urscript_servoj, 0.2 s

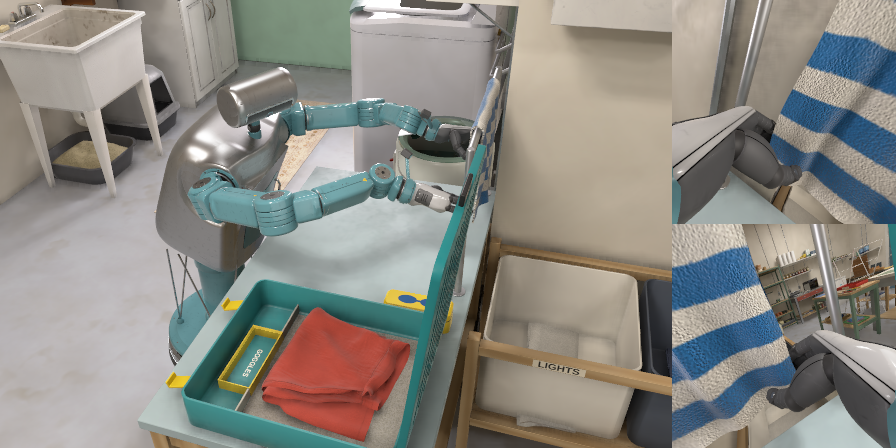R joints 133 31 -104 86 41 -47 146, 812 -112 982, 63 64 -44, 74 -67 7, 30, tips 15 26 124, 21 70 125, 4 71 125. L joints 112 29 -70 85 30 -63 127, 814 116 991, 66 -60 -44, -69 -72 -7, 31, tips 15 -24 124, 21 -70 125, 4 -71 125. Torso joints 68. Base. Camera 978 -1509 1893, -28 77 -57, 95 32 -4
servoj([2.3232, 0.5484, -1.8219, 1.4960, 0.7071, -0.8239, 2.5407]) # right
rq_move(176) # right
set_thumb([0.015, 0.026, 0.124]) # right
set_index([0.021, 0.070, 0.125]) # right
set_middle([0.004, 0.071, 0.125]) # right
servoj([1.9533, 0.5100, -1.2254, 1.4860, 0.5295, -1.1079, 2.2186]) # left
rq_move(173) # left
set_thumb([0.015, -0.024, 0.124]) # left
set_index([0.021, -0.070, 0.125]) # left
set_middle([0.004, -0.071, 0.125]) # left
set_torso([0.068])
set_base([0.000, 0.000, 0.0000])

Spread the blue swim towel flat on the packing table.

servoj([2.3073, 0.5414, -1.8265, 1.4801, 0.7628, -0.8231, 2.5068]) # right
rq_move(185) # right
set_thumb([0.015, 0.031, 0.123]) # right
set_index([0.021, 0.066, 0.125]) # right
set_middle([0.004, 0.069, 0.125]) # right
servoj([1.9393, 0.5075, -1.2340, 1.4692, 0.5674, -1.1132, 2.2034]) # left
rq_move(193) # left
set_thumb([0.016, -0.031, 0.123]) # left
set_index([0.021, -0.064, 0.124]) # left
set_middle([0.004, -0.067, 0.125]) # left
set_base([0.000, 0.000, -0.0001])
